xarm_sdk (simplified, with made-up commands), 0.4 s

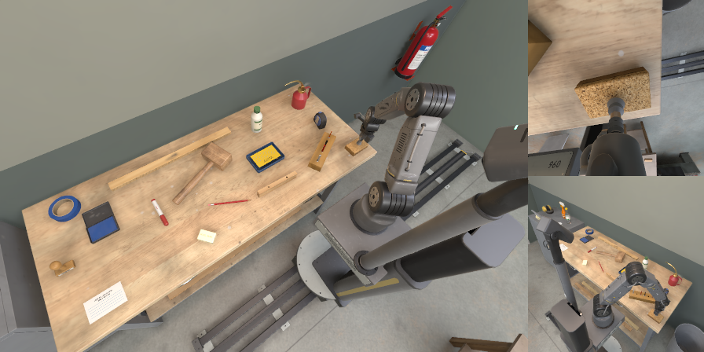R 358 -265 39, 0 0 -100, 1 -100 0, 40. Base. Camera 44 606 992, 38 -33 -86, -57 -82 6
arm.set_servo_cartesian([358.4, -265.1, 38.7, 179.9, -0.1, 0.5])
arm.set_gripper_position(850)
base.move(0.0, 0.0, 0.0)

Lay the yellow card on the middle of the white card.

arm.set_servo_cartesian([358.4, -265.0, 78.6, 179.9, -0.1, 0.5])
